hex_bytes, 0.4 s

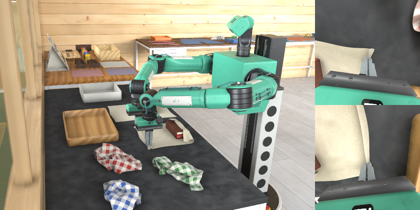R -82 636 1474, -1 100 0, -95 -1 -32, 2. L -25 636 1298, -1 100 1, -95 -1 -32, 2. Base. Camera 649, 1 33 94, 100 -2 0

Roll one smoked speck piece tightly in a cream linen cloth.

8077E5733800800800FBD7FC7E7723800800800FFF800800800
